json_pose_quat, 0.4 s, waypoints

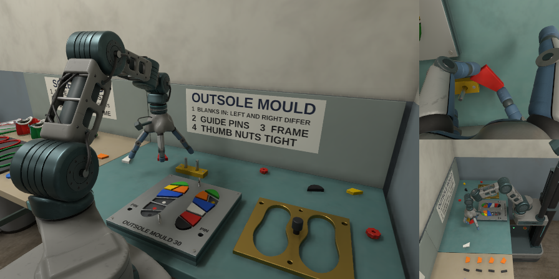R 563 225 79, 1 0 -100, 79 61 1, 49, tips 0 -34 156, 108 0 150, 0 34 156, -109 0 150. Base. Camera -133 -315 450, 84 42 -34, 44 -90 0
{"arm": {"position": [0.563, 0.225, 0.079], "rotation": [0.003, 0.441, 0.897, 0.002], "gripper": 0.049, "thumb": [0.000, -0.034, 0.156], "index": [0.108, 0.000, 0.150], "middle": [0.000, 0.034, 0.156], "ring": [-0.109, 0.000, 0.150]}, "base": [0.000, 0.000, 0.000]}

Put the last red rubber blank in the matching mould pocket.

{"arm": {"position": [0.498, 0.184, 0.086], "rotation": [-0.002, 0.695, 0.719, -0.001], "gripper": 0.034, "thumb": [0.000, -0.028, 0.154], "index": [0.098, 0.000, 0.156], "middle": [0.000, 0.024, 0.153], "ring": [-0.107, 0.000, 0.152]}}
